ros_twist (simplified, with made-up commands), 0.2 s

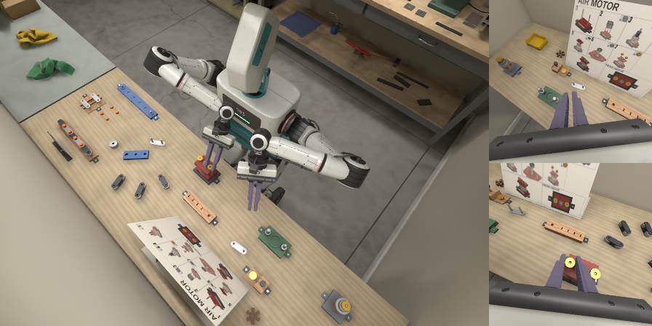R 357 11 111, 59 13 -80, 21 -98 0, 25. L 410 287 223, 47 33 -82, 57 -82 0, 9. Base. Camera 700 456 1151, -38 -29 -88, -65 76 3

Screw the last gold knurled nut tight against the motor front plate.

right_twist: {linear: {x: -0.001, y: -0.001, z: -0.001}, angular: {x: -0.03, y: 0.03, z: 0.00}}
right_gripper: {position: 0.040}
left_twist: {linear: {x: 0.000, y: 0.000, z: 0.000}, angular: {x: 0.00, y: 0.00, z: 0.00}}
left_gripper: {position: 0.010}
cmd_vel: {linear: {x: 0.000, y: 0.000}, angular: {z: 0.00}}
